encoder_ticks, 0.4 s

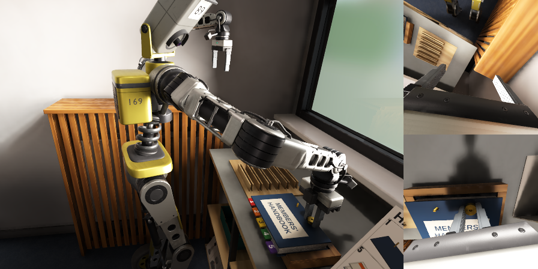R joints 42 80 -63 89 83 -70 -167, 371 -496 89, 0 0 -100, -10 -99 0, 24. L joints 140 37 -108 100 -50 97 -121, 374 151 467, 0 0 -100, 0 100 0, 110. Torso joints 470. Base. Camera -180 -840 590, 39 83 -39, 91 -42 4
2526,2963,1335,3057,2994,1252,152,24,3638,2471,815,3191,1481,3150,675,110,470,0,0,2048

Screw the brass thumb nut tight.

2523,2963,1338,3055,2994,1253,207,0,3638,2470,815,3191,1481,3150,675,110,470,0,0,2048
